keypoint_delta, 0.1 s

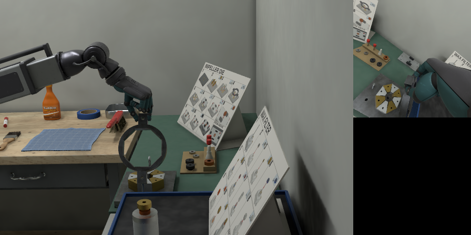R -126 425 1475, 1 100 8, 100 -1 -7, 2, tips 14 35 122, 15 71 123, 7 32 69, -8 29 64, -17 31 57. Base. Camera 1573, -1 28 96, 100 4 0

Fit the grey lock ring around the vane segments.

R500514523507498507498498507t508540474i506461484m500500500r500500499l500500501 B500500500
